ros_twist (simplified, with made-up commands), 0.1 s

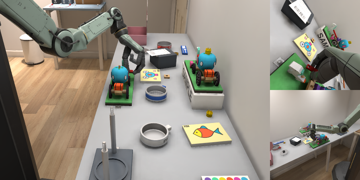R 121 585 66, 14 -41 -90, 81 57 -14, 12, tips 19 41 148, 31 72 150, 8 72 150, -13 49 73. Base. Camera 802 -231 558, -55 68 -49, 78 63 0

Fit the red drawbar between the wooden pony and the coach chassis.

twist: {linear: {x: -0.004, y: 0.002, z: 0.087}, angular: {x: 0.24, y: 0.10, z: 0.01}}
gripper: {position: 0.000}
thumb: {thumb_x: 0.000, thumb_y: 0.000, thumb_z: 0.000}
index: {index_x: 0.000, index_y: 0.000, index_z: 0.000}
middle: {middle_x: 0.000, middle_y: 0.000, middle_z: 0.000}
ring: {ring_x: 0.000, ring_y: 0.000, ring_z: 0.000}
cmd_vel: {linear: {x: 0.000, y: 0.000}, angular: {z: 0.00}}
